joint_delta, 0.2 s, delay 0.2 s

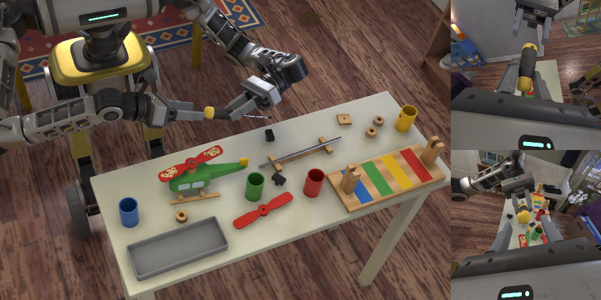R joints 65 24 -70 112 -102 37 -34, 385 142 270, 8 93 -35, 89 9 44, 60. L joints 4 34 22 110 -70 91 -83, 387 241 229, 26 -94 -23, -88 -13 -45, 31. Torso joints 403. Base. Camera 1232 -174 1308, -55 27 -79, 36 93 7

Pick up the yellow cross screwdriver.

R502497495486538508448500 L500501500501500500501490 B500500500
